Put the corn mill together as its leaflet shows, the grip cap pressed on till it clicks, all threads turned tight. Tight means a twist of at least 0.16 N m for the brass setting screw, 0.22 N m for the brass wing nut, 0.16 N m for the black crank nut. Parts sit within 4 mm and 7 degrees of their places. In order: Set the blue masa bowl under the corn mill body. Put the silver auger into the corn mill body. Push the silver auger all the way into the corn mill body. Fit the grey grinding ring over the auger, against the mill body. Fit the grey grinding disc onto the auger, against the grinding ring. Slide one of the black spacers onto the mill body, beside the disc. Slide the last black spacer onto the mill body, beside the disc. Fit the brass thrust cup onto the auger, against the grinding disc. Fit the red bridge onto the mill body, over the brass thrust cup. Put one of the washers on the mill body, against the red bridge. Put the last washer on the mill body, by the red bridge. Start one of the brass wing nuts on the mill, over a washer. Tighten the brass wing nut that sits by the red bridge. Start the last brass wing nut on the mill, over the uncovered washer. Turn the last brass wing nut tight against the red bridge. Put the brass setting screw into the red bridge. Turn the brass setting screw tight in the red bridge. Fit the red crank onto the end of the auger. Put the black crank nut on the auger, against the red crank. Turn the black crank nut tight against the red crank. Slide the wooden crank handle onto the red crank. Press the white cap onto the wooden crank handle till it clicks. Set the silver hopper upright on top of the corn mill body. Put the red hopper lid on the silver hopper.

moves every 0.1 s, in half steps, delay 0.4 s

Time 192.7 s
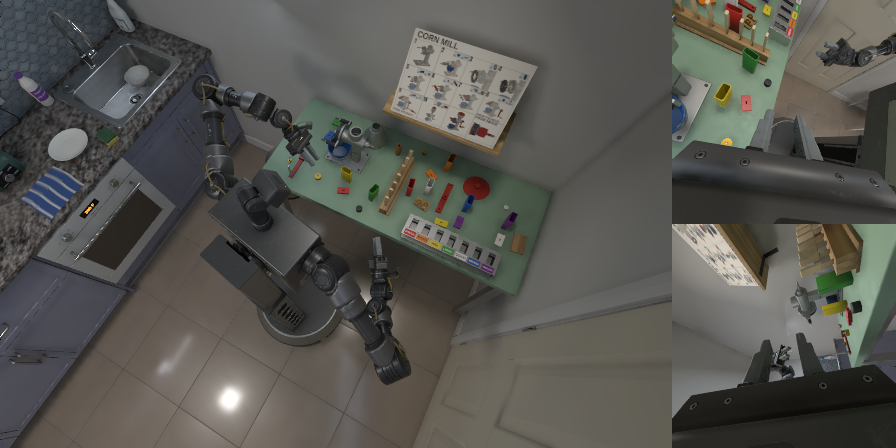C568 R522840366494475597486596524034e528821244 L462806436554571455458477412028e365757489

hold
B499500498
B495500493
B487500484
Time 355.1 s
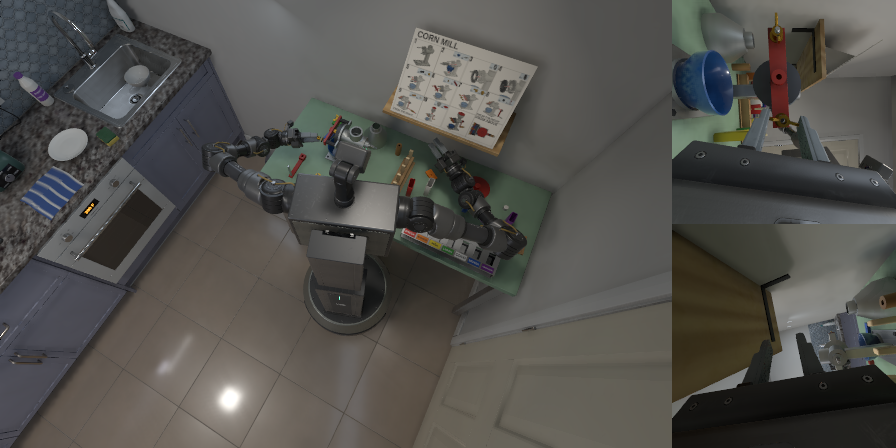C568 R585816465446475580476596514034e643819349 L462833488599489492488403477039e357804446

hold
hold
hold
hold
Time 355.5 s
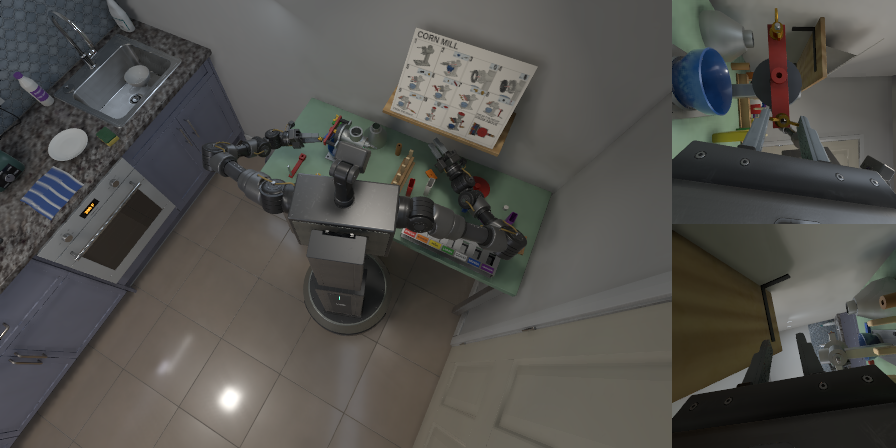C568 R585816465446475580476596514034e643819349 L464833487599489492488403477039e357804446

hold
hold
L504500499
L508500496
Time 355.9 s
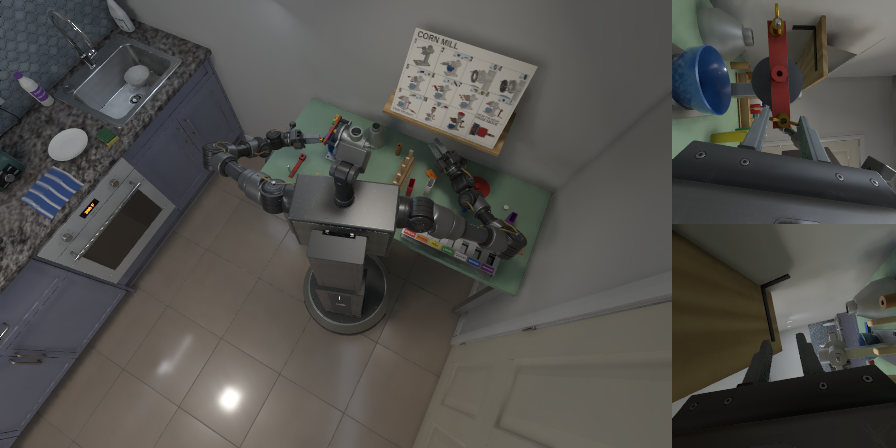C568 R585816465446475580476596514034e643819349 L465833486599489492488403477039e357805446

L510500495
L508500494
hold
hold
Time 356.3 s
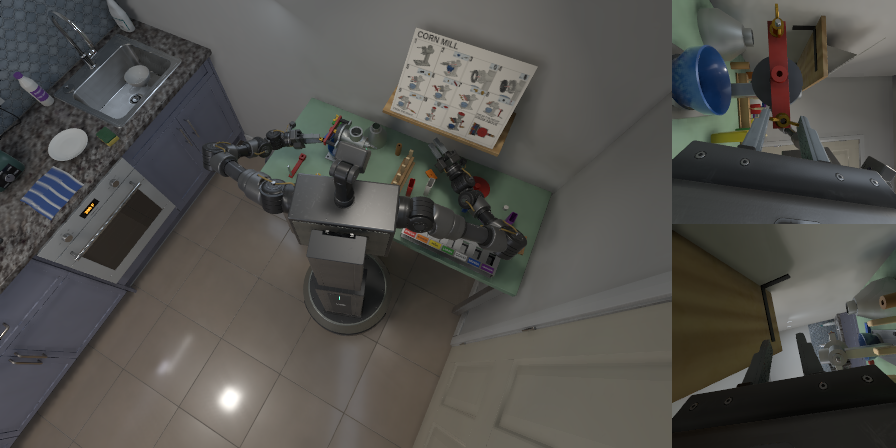C568 R585816465446475580476596514034e643819349 L465833486599489492488403477039e357805447

hold
L503500499500500500515
hold
hold
